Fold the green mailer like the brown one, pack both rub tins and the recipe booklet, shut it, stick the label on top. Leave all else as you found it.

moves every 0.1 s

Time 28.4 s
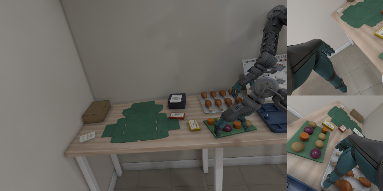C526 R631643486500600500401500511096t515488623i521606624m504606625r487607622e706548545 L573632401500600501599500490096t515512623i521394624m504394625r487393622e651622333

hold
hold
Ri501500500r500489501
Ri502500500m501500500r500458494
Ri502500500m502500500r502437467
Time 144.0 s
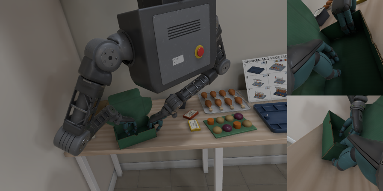C526 R490671469485599501402484509005t517548620i524565626m508571628r490542553e599594503 L452671476500600500423500436024t515473624i524434625m506434625r490460566e419596377

Rt500501500i498491497 Li499500500
Rt500499501m499485495
Rm499485495
Rt501500500i499492498
R503504499500498496500
R504500499501498498500m499486495
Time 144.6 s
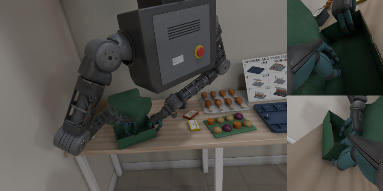C526 R490671469484599501402484509007t516546621i524565625m507571627r490542553e599594503 L452671476500600500423500436024t515473624i523434625m506434625r490460566e419596377

R504496499501499500500m499486496
R504493499501499502500
R503491499501499503500i499493498m499488496e506496503
R503489498501499504500t501502499i499495499e507495502 Li500501500
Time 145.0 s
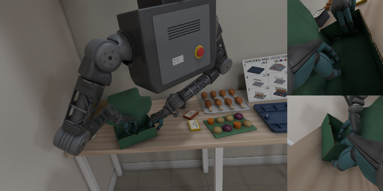C526 R491669469480598502402480508007t516544621i524563625m507569627r490543555e602593503 L452670476501600501423501436024t515473624i524433625m506434625r490460566e419596377

R503488499501500506500i499496499m499491497
R503488499501500508500t501502499i499497499
R503491499501500511500m499492497 Li500501500
R504493499501500514500t502502499i500498500m499493498
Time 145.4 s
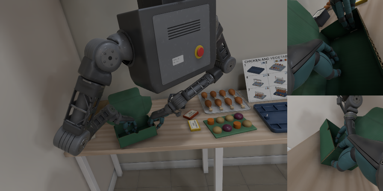C526 R491664469469595503405469508007t515542622i523561625m507567627r490543555e607592500 L452670476500600500423501436024t515472624i524433626m506434625r490460567e419596378

R504495499501500515500 Lt500501501i500502500
R504496499501500514500t502505499e523502462
R504497500501500512500t502504498e519502464 Lt499502501
R505499499501500509500t501502499i499499499m500495498r500500501e513501474
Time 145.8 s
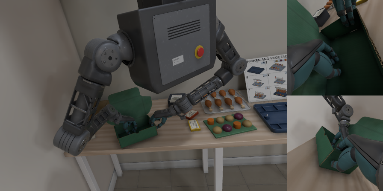C526 R492663469452587504413451507009t515540623i524562625m507567627r490543555e615593486 L452670476500600500423500436021t516470624i524434626m506434625r490460567e419597378

Rt501500500e506500487 Lt499504500
Rt501502500i499499500r500499502
Rt502506498 Lt499505501
Rt502509497i500498500m499494498 Lt499504501
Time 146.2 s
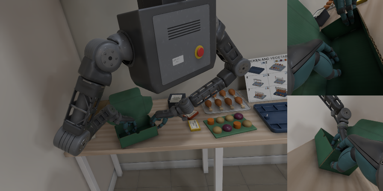C526 R492663469448585505415448506011t515538623i523562625m507567627r490542557e616593483 L452670476500600500423500436023t515472624i524434626m506434625r490460567e419597378

Rt502507497m499495498r500501499
R500501500t502505498i500499499
R500505500500500498500t502503499
R499508501499500496500t502505499 Li500499500
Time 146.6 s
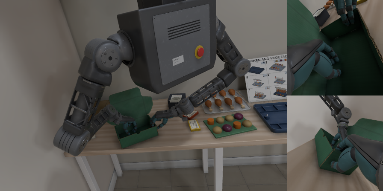C526 R492664468449586505414449506010t515539622i523562625m507567627r490543556e616593483 L452671476500600500423500436024t515474625i524434626m506434625r490460566e419597378

R498509501499501493500t503509497i500498500m500494498
R497509501499501491500t503512496i500497500 Lt500499500
R497510500500500488500 Lt501498500
R497510500499500488500t503506498i499498499
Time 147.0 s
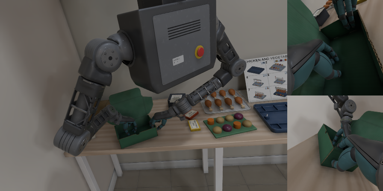C526 R492667469460591504409459507006t515544621i524562625m507567627r490543556e612594489 L452671476500600500423500436026t514475625i524434626m506434625r490460567e419597378

R497508501499500488500t503503499 Lt501498499
R498506500499500489500t503502499m499494498 Lt501498499
R499504500500500489500
R500504499500500491500t502505498
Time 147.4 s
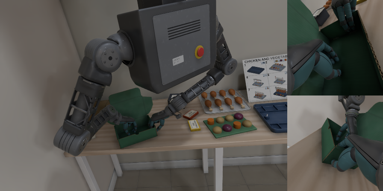C526 R491669469474596503404473508007t516543621i523562625m507568627r490543555e605594498 L452671476500600500423500436023t515472624i524434625m506434625r490460567e419597378

R500504499t502506498m499492498
Rt502507497i500495499m499491497
Rt502507497
hold
R501504499499500497500t502506498
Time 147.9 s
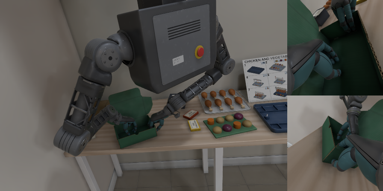C526 R491669469477597503403476508006t516545620i524563625m507569627r490542555e604594499 L452671476500600500423500436023t515472624i524434625m506434625r490460567e419597377

R500506499499500496500
R500507499500499495500t502505499i499496499
R500508499500499494500
R500507500t502503499
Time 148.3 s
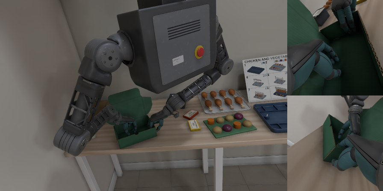C526 R491670469480598502402480508006t516546621i524564626m507570627r490542555e602594501 L452671476500600500423500436023t515472624i524434625m506434625r490460567e419597377

R501506500500500496500t502501499
hold
Rt501500500
Rt502503499i499494498m499488497
R502505500t502505498i499493498
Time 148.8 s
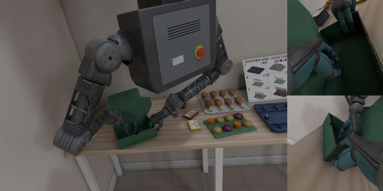C526 R491670469481598501402481508006t516546620i524564626m507571627r490542555e602594501 L452671476500600500423500436023t515472624i524434625m506434625r490460567e419597377

R502507500500499495500
R502508500500499494500
R501509500501500493500m499487496
R502509499501500494500
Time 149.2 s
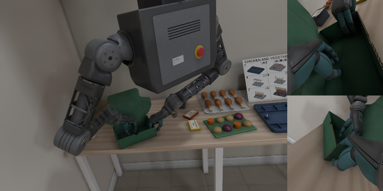C526 R491671469484599501402484509006t516547620i524565626m507571628r490542554e600595502 L452671476500600500423500436023t515472624i524434625m506434625r490460567e419597377

Rt500500501i498492497m499485494
R502509499500499495500
Rt500501500
Ri499491498m498485495
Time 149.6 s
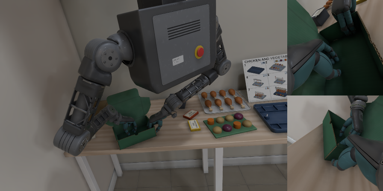C526 R490671469485599501402485509007t516546621i524565625m508571627r490542554e600595502 L452671476500600500423500436023t515472624i524434625m506434625r490460567e419597377

Rt501503498
Rt501504498i499491498m498484495
R503505499501499496500
R504501499501499499500t501505498
R504497499501499501500i498491497
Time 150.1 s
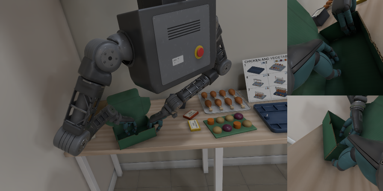C526 R491671469483599500402483509006t516546620i524564625m507571627r490542555e600595502 L452671476500600500423500436023t515472624i524433626m506434625r490460567e419597377

R504493499501499502500
R502490500502499503500i499492498
R502489499502500504500i499493499m499487496 Lr500500499
R503488499501500505500i499495499 Li499502499
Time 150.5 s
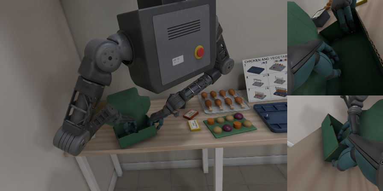C526 R491668469478597502403477508006t515545621i524562625m507569627r490543556e604594500 L452670476501600500423501436023t515472624i524433625m506434625r490460566e419597377

R503488499501500507500t503505498m499489496
R503489500501500510500t503502499i500497499m499491497e516496490 Lt499501501i499502500
R504491499501501515500t503501499i500498499e521497478 Lt499502501
R504493499501500516500t502501500i500499500m500493498e524499467 Lt499503501
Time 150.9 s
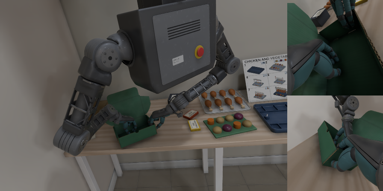C526 R491664469462593504408462508008t515541622i524561625m506568627r490543556e609593496 L452670476500600500423500436021t516470624i523434625m506434625r490460566e419596378

R504496498501500513500t502503499e523502461 Lt499504501
R503497499501500511500t502505498e518503461
R503498500501500510500t502504498 Lt498505501
R504499499t502502499 Lt498506501
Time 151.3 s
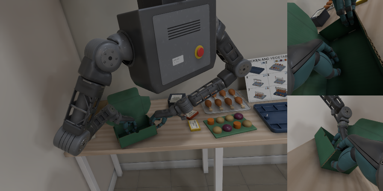C526 R492663469449586505414449506010t515540622i524562625m507568627r490543556e616593481 L452670476500600500423500436021t515470624i523435625m506434625r490460566e419597378

R504500498500500503500e505499485 Li501500500
Rt502504499e502499494 Lt499506501i501499500
R501499500t502506498 Lt499506501
Li500499500
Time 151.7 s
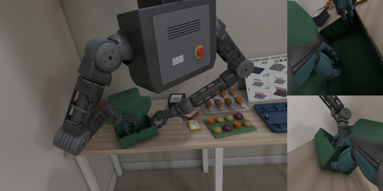C526 R492663469448585505415448506010t515539622i524562625m507567627r490543556e618593477 L452670476500600500423500436023t515472624i524434625m506434625r490460566e419596378

hold
R499498501500501499500t503512496i499497499m499492497e500500501 L499501498
R499498502500501496500t504518493i499495498m499491496 L499499496
R498498501500500494500e497501507 L498497495
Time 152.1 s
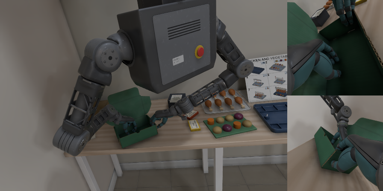C526 R492663469451587505413451507007t515542622i523561625m507567627r490543556e617593478 L451670475500600500423500436027t514475625i524434625m506434625r490460566e419596377

R496498500499500493500m499490497e494501516 L498495495
R497500500499500493500t504516493e490500526 L499494496t501500500
R497501502499500490500i499494499 L498495492t501497499
R497502503499501486500 L495498485t501496499
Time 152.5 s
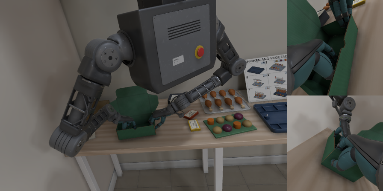C526 R491663469463593504408463507004t517544621i523563625m506564626r490543556e613593488 L451668472500600500423500436026t515475624i524434625m506434625r490460566e418595375

R496502503499501482500t501512494i499492498m500495498 L493501481
R496502502498500481500t501510495i499494498m500496498 L494504482t500498500
R496502503498499480500t501508497i500495499 L497507488
R496502503498500480500t501507498i500496499m499495499 L499510495
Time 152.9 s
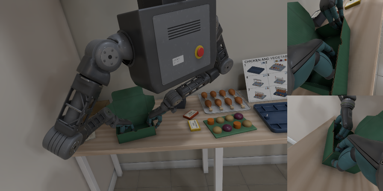C526 R491664471488599502401488508005t516544621i524563626m507566627r490543555e603593502 L448670466500600500423500436024t515472624i524434625m506434625r490460566e416592369

R496501501498500484500t502507497 L500509498t501500500
Rt501506497 L501505499
Rt501503499
Ri499496499
hold
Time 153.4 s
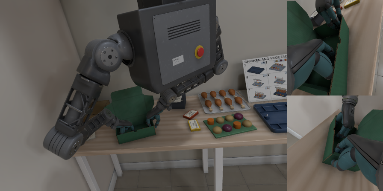C526 R490663471498600501400498508006t516544622i524563626m506567628r490542554e597594505 L448671466500600500423500436024t515473624i524434625m506434625r490460566e417592370

R500500500500500500500
hold
hold
Rm500494498
R500500500500500500500
Lt501500501
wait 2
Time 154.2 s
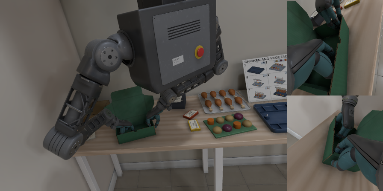C526 R490663471497600501400497508006t516543622i524562626m507566627r490543556e597594505 L448671466500600500423500436023t515472625i524434625m506434625r490460566e417592369

Rm500495498 L500508499
R501500500500499500500t500501500i500499500m500499500 L501513499
R499501502499493499500t500499500i500502500m500502500 Lt500501500
R498501504499486499500t500497500i500504500m500504500 L502514497t498501500
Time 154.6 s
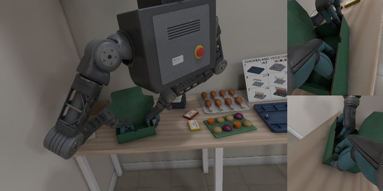C526 R489663471498600501400498502010t515540623i524564626m507568628r490543556e596594506 L448671467499600500423499436024t517473625i524434625m506434625r490460566e417592370

R497500506499482499500t500497500i500504500m500504500
R496498508499482500500 Lt497500500
R496498512500488501500
R497499515t500502499m500499500 Lt496500501
